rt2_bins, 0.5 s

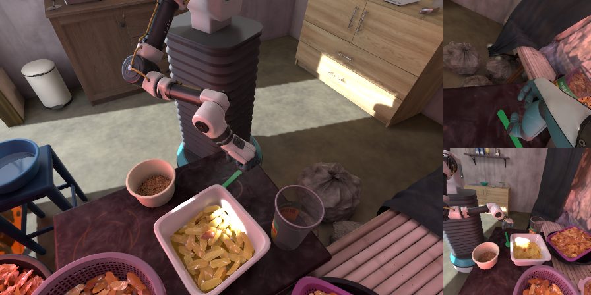R 421 -381 57, 0 0 -100, 92 40 0, 17, tips 17 25 106, 17 69 107, 7 43 74, -10 40 66, -21 39 59. Camera 696 -821 701, -43 52 -73, 78 63 -1

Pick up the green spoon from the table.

0 120 122 128 127 127 42 212 128 128 128 128 128 128 128 128 128 128 128 128 128 128 128
